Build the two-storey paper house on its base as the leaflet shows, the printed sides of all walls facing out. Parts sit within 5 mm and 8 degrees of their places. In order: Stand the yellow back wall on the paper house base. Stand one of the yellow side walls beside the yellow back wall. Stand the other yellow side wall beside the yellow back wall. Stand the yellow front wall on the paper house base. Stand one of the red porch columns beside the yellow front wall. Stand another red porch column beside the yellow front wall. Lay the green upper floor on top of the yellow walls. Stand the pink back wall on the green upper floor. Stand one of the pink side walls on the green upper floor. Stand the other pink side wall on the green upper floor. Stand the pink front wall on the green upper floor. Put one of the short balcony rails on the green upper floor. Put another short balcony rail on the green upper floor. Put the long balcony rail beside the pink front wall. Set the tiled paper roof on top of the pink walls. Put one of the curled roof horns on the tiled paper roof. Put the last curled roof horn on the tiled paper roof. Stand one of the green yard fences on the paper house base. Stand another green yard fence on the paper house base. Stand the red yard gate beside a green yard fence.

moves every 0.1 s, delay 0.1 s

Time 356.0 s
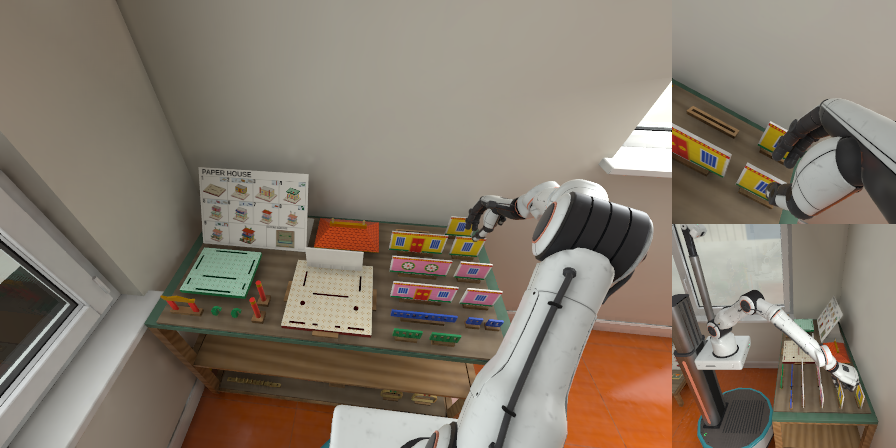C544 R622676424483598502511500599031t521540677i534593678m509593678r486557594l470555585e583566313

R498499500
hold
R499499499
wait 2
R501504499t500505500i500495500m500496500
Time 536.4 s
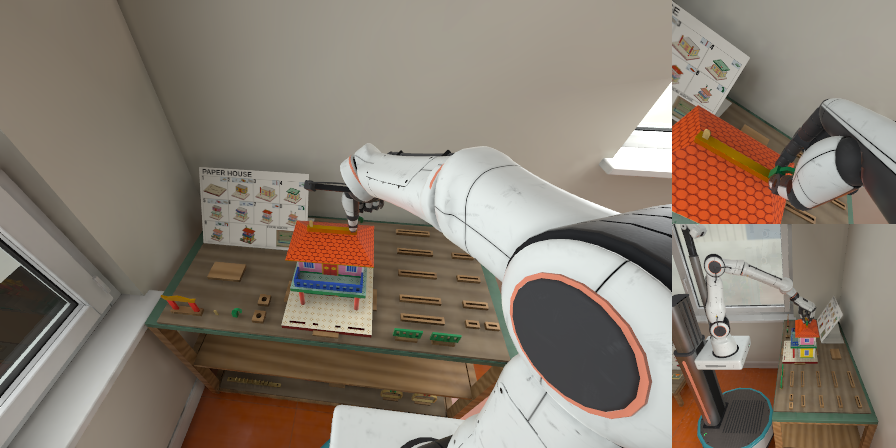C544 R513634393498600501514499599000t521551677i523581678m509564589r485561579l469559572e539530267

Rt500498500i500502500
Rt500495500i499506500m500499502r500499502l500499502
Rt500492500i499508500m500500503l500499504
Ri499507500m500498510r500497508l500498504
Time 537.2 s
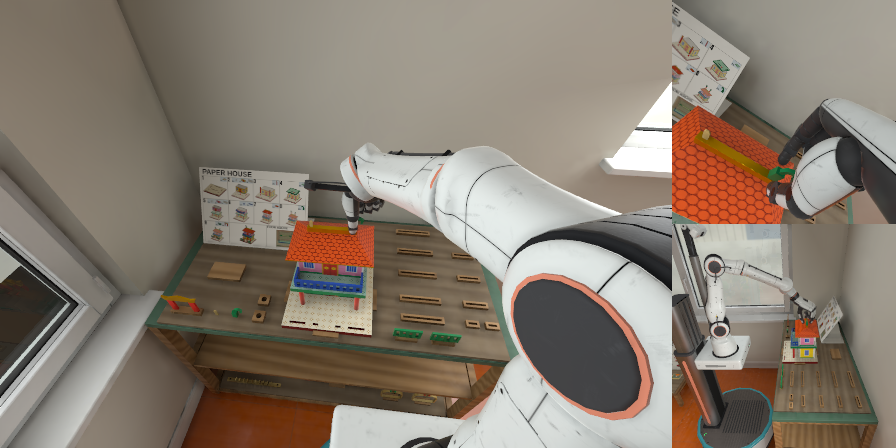C544 R513634393498600501514499599014t521541677i522592678m509562598r486558587l469556581e539530267

Rr500500503l501500502
Rr500500503
Rr500500503l501499501
hold
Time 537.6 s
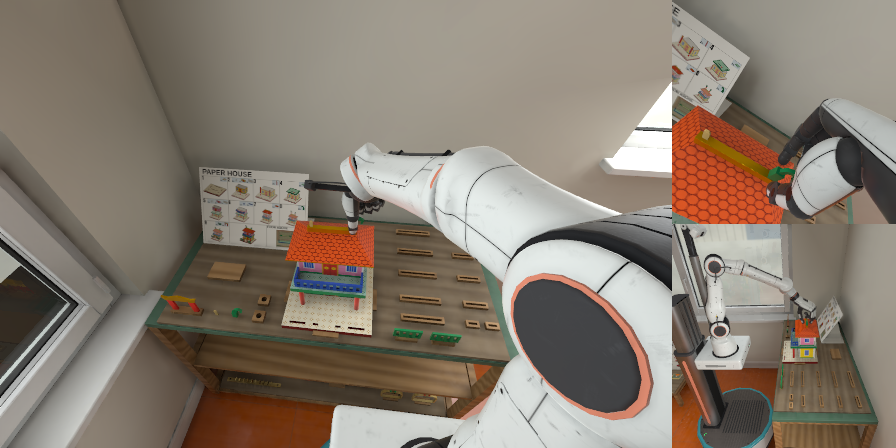C544 R513634393498600501514499599014t521541677i522592678m509562605r486558591l470556584e539530267

R501496499r500500502
R501491499m499500500
R500484499
R500479499i500499500
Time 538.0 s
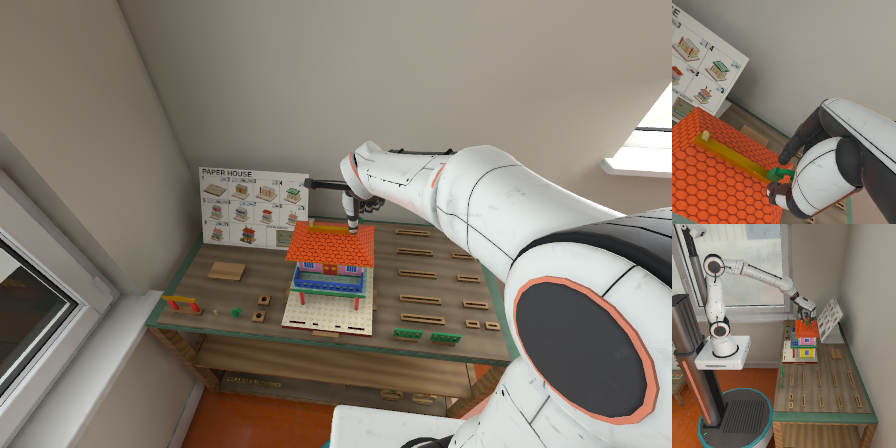C544 R513633393498600501514499599014t521541677i522592678m509562605r486557594l470555584e539530266

R501477499
R501478499i501500500
R501484500
R501494499m499500501
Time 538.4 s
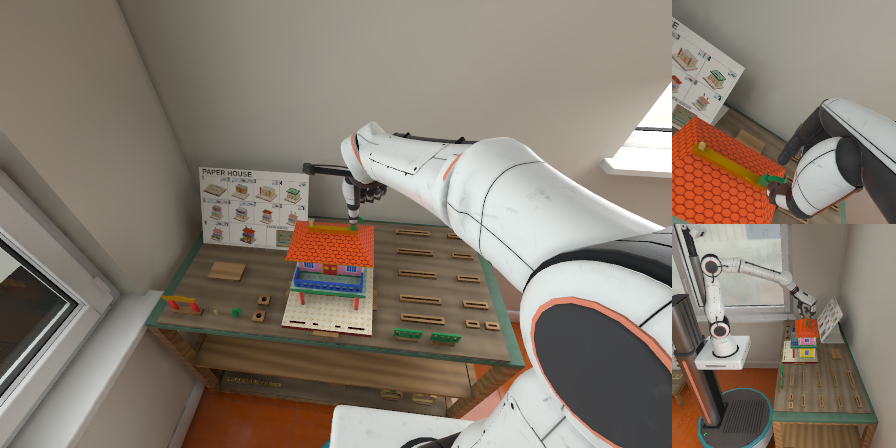C544 R513623393498600501514499599014t521541677i522592678m508561605r486557594l470555584e540530263

hold
hold
Rm499500500
B499503500
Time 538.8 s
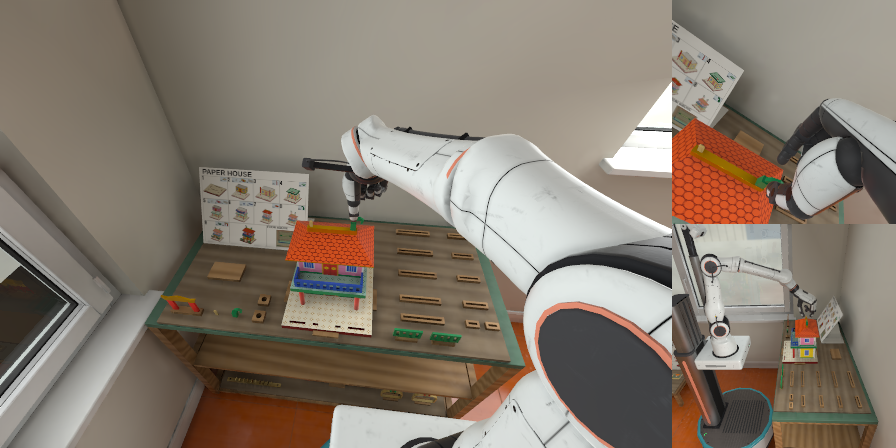C544 R513622393498600501514499599014t521541677i523592678m507561606r486557594l470555584e540530263

Ri501500500m499500500 B496509500
R499499499 B492517500
Ri501500500 B488525500
B484533501
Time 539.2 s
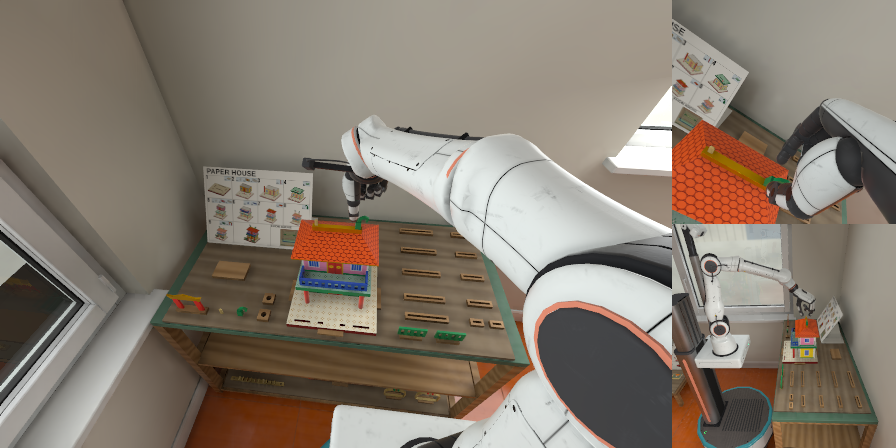C544 R513622393497600501514500599014t521541677i524591678m507562606r486557594l470555584e541530263

Rm499500500 B481539501
B479545500
R500499499 B477550500
B474556501
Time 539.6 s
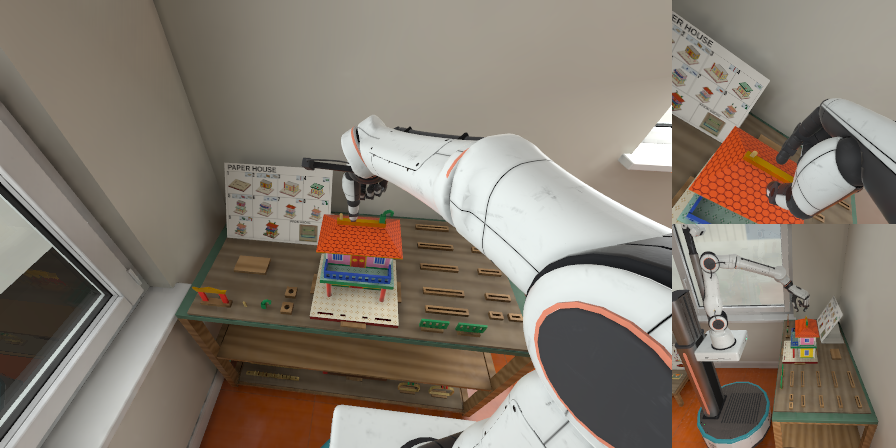C544 R513622393497600501514499599014t521541677i525591678m506562606r486557594l470555584e542530264

Rm499500500 B473558501
Ri501500500 B472561501
Rm499500500 B471561501
Rm499500499 B471562501
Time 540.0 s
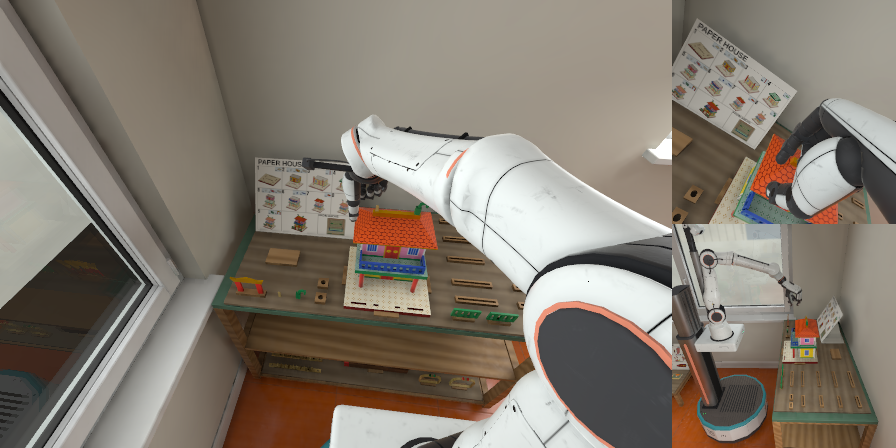C544 R513622393498600501514499599014t521541677i526591678m505562606r486557594l470555584e543530264

Rm498500499 B471562500
Ri500501500 B472560500
Ri501501500 B474555501
Rm499500500 B476552501
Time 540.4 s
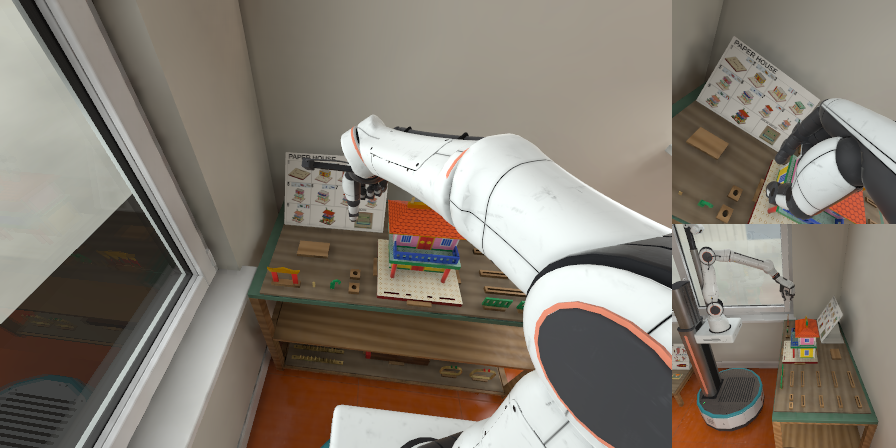C544 R513622393498600501514499599013t521541677i527590678m504562605r486557594l470555584e543530264

Rm498500500 B479546501
Ri500501500 B481541500
Ri501501500 B484533500
Rm498500500 B487526500
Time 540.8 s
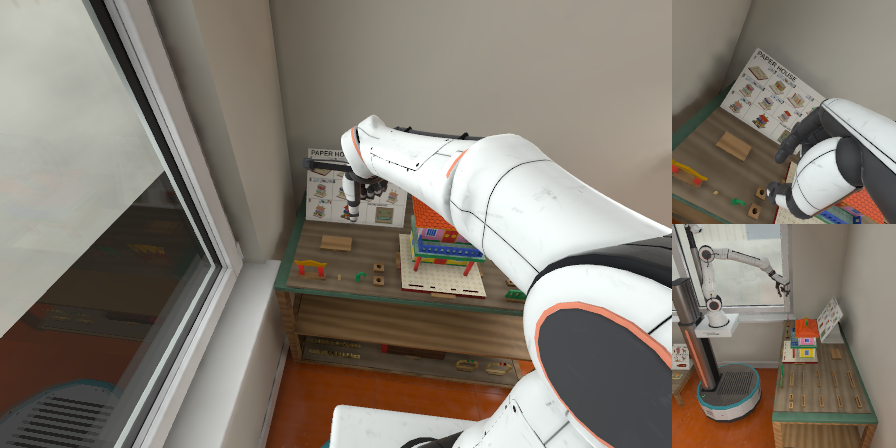C544 R514622393498600501514499599014t521541677i529590678m503562606r486557594l470555584e542530263

B491519501
Ri500501500 B495511500
hold
hold
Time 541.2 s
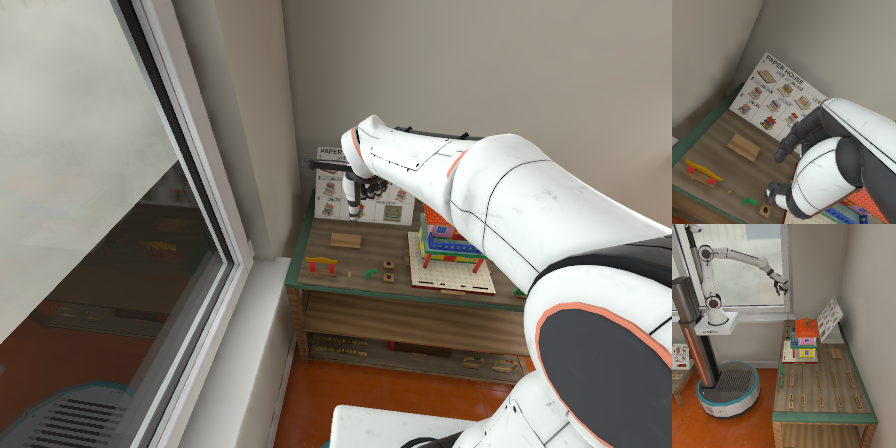C544 R514622393498600501514499599014t521541677i530591678m502562606r486558594l470555584e541530263

hold
hold
hold
hold
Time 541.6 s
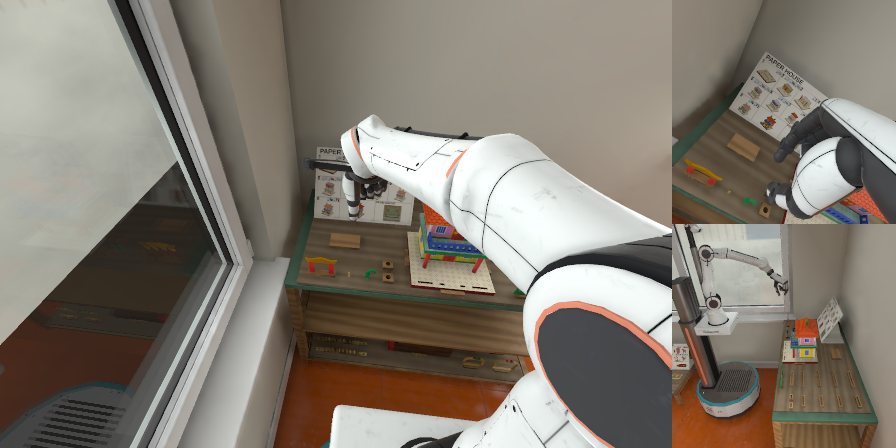C544 R513622393498600501514499599014t521541677i530591678m502562606r486558594l470555584e540530263

R508501502498508499500t500496500i501503500
R516504505496516498500t500491500i501510500
R520508507496524498500t500488500i500513500
R520512508496530497500
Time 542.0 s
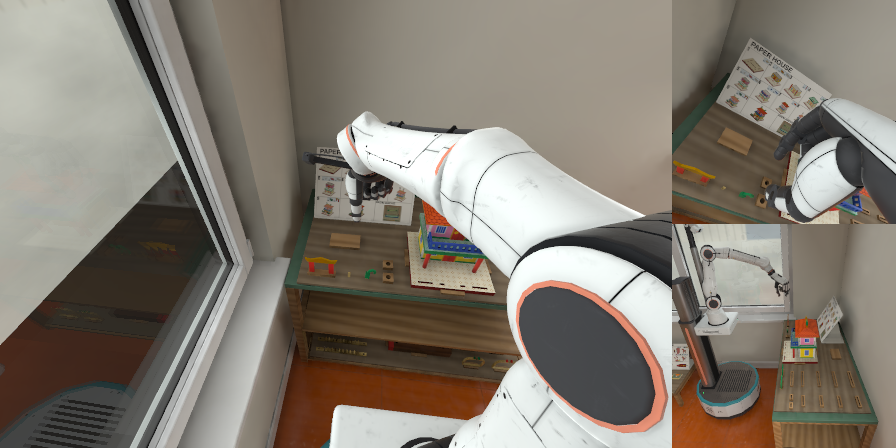C544 R518623395499600497531503595024t521535677i532598678m501562606r486558594l470555584e539530266

R517516507496532497500
R514520506497534498500
R510523504498535498500
R506526503499535498500i499500500r499499500
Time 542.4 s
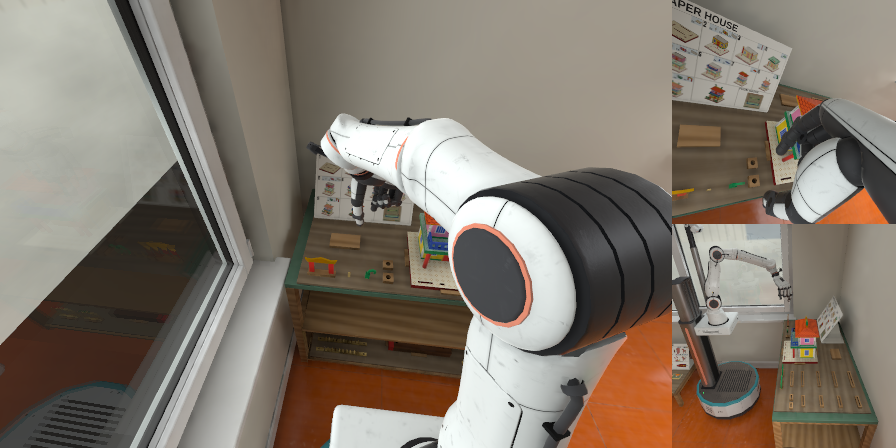C544 R524631397497600493573507568033t521529677i531605678m501562606r486558594l470555584e535533279

R502527501500534498500
R501528500500534497500
R500530499500534497500
R500531498500534498500
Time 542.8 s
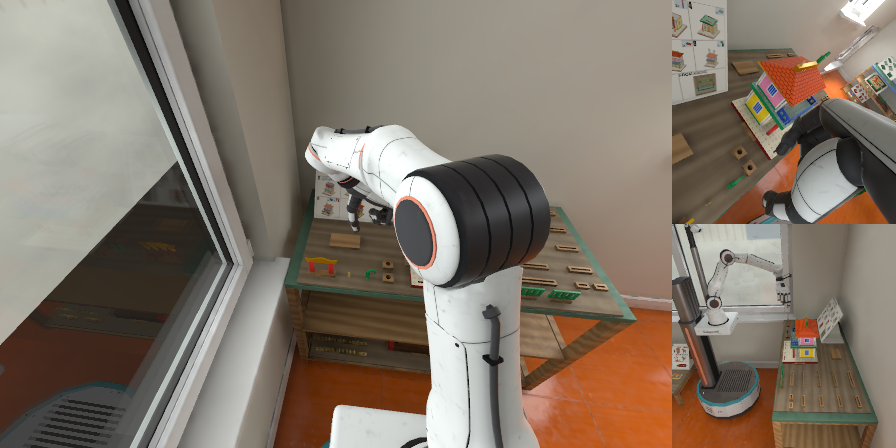C544 R525643398497600495598504522034t521528677i531605678m501562605r485557594l470555584e528540295

R500530496500534499500i499499500
R501530496500534499500
R502530496500534499500
R502530495500534499500
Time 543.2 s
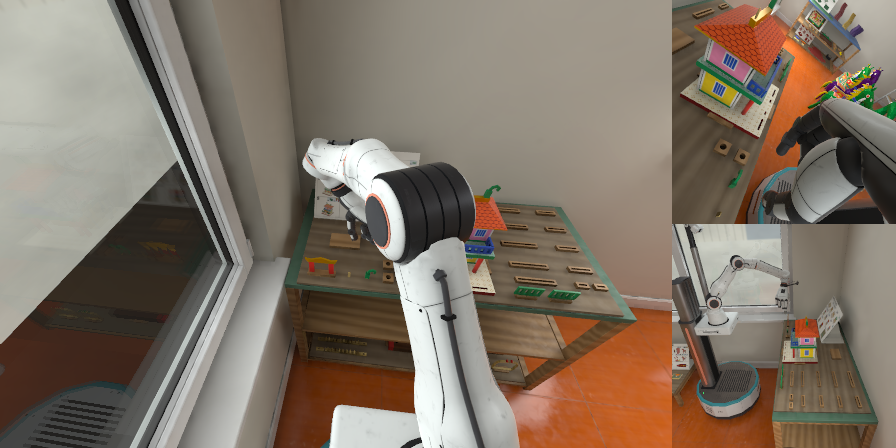C544 R525657397497600498595502469034t521528677i530605678m501562605r485557594l470555584e524552311

R503529495500534500500i498500500
R504529496500534501500
R505528498500533501500
R506528499500534501500i499499500
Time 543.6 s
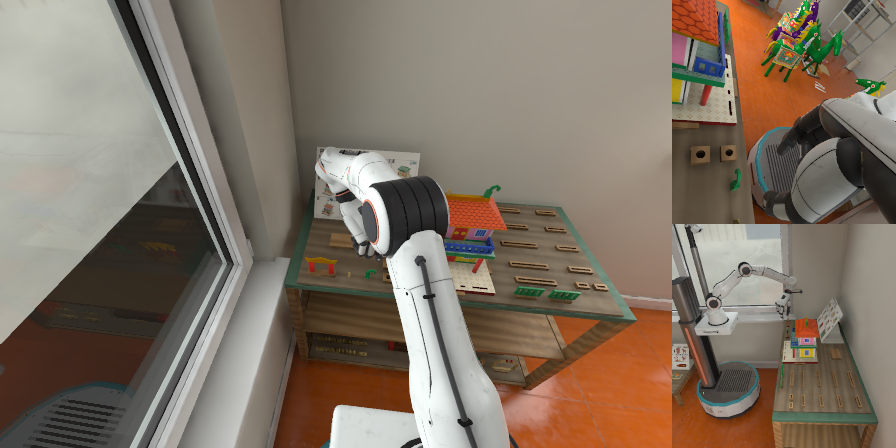C544 R526670396497600500567502426034t521528677i529606678m501561605r485557594l470555584e524565323

R507528501500535501500
R507527503500533502500
R507525505499532503500
R507523507499531503500
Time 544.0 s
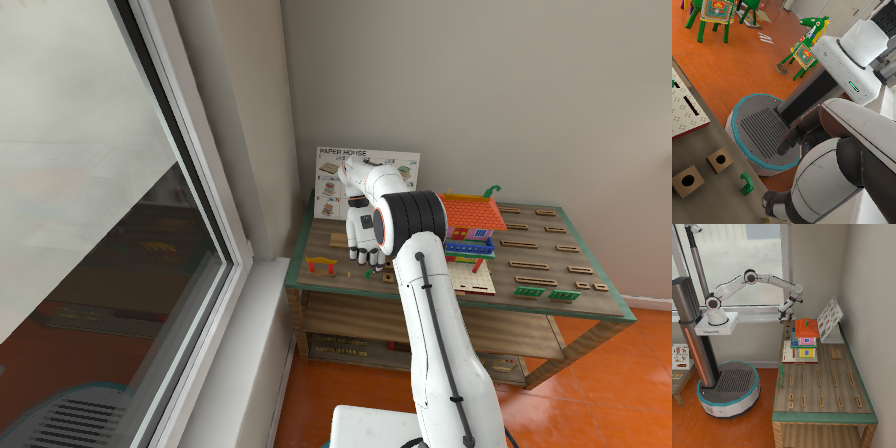C544 R528683397497600500520501402034t521528677i529606678m501561605r485557594l470555584e530578332

R506518507500524503500
R504512505501516502500
R503505503501508502500
hold
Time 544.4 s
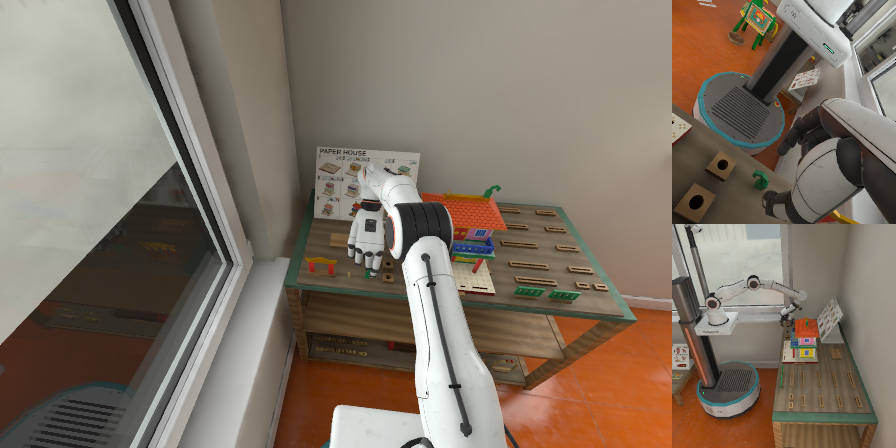C544 R530690400496600500487499401034t521528677i529606678m501561605r485557594l470555584e537588337

R501498500501500501500
hold
R501500500t500503500i497501500m501500500
R499505500501500501500t500506500i497496500
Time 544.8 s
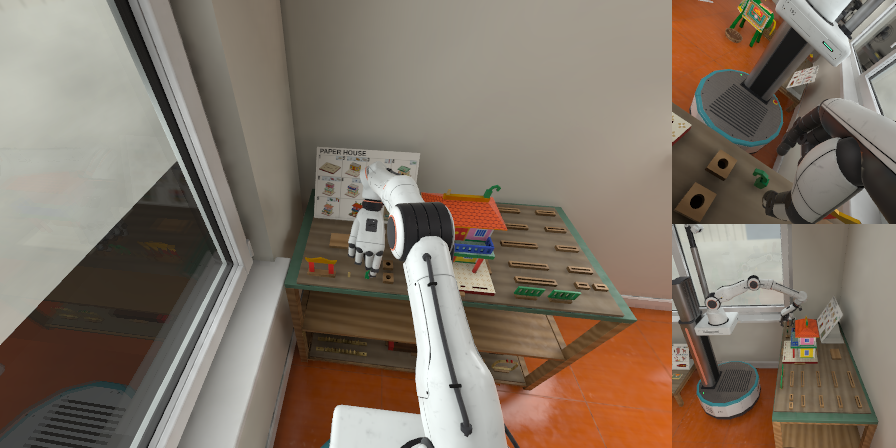C544 R530690400495600500487500401034t521528677i529606678m501561605r485557594l470555584e538588337

R498511500502500502500i498492500
R499517500t500505500i499491500
R500519500t500504500i499490499
R501519499t500504500
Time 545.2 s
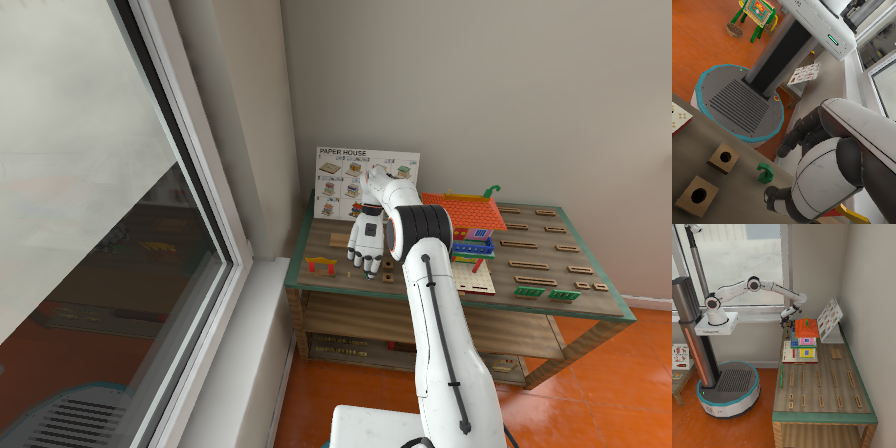C544 R529696401493600501487501401025t521535677i528602679m502560604r485557594l470555584e538590338

R501517499t500502499i500498499r500500499
R501512499t500501500i499501500m499502502
R501508499t500501500i499499500
Ri499493500
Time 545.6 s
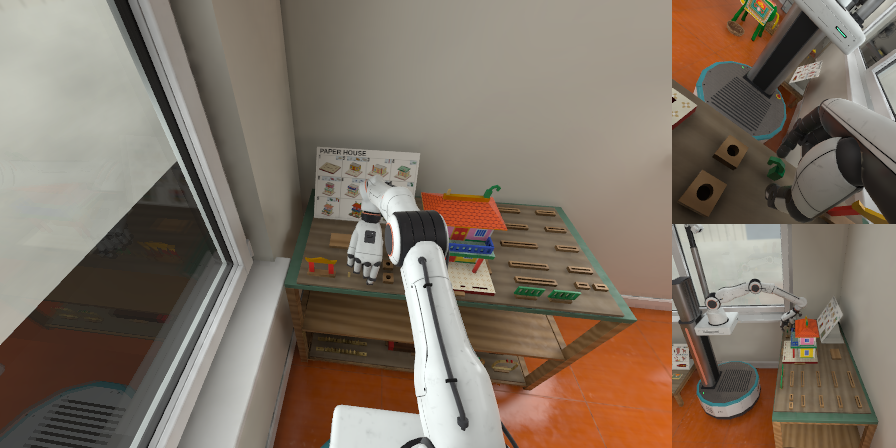C544 R529703401493600502487501401022t521538676i528602678m502561604r485557594l470555584e538595340

R500500499t500503499i499498499m500501501
Rt500507498i500494498m500501498r500501496l501501497
Rt500499500i499498499m500502502r501500500l501500500
R501499499i499495500r500500501
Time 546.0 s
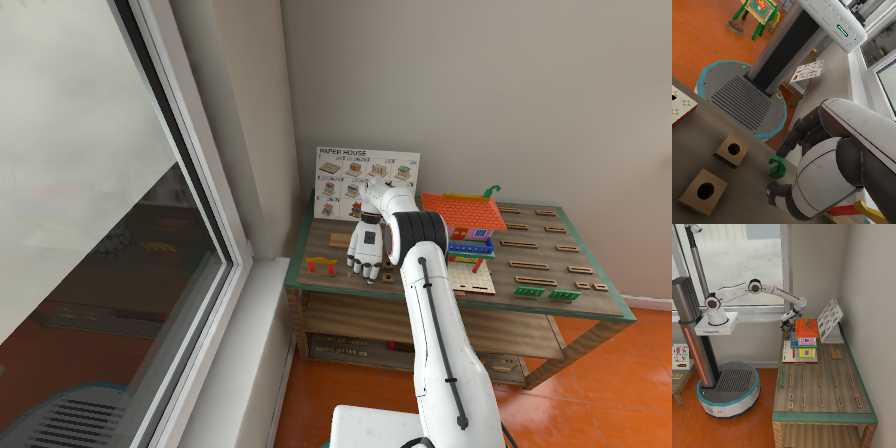C544 R529704401493600502487501401016t522543675i529599677m501561602r485557592l470556583e538595340

Rt500499500i499502500m499501502r500500501l500500501
Rt500506499i500497499m500501497r500501496l500501497
Rt500502501i499500500m500501502r500500501l500500501
Rt500501501i499502501r500500502
